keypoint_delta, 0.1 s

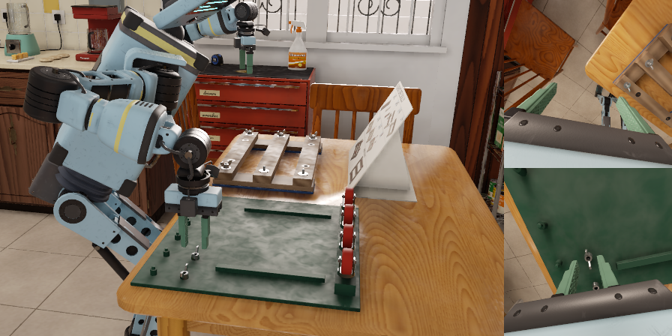R -114 529 1031, 0 100 0, 98 0 -18, 34. L -18 319 2062, 0 100 0, 24 0 -97, 110. Base. Camera 1338, 1 33 94, 100 -2 0

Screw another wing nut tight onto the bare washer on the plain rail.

R501506500 L500500500 B500500500
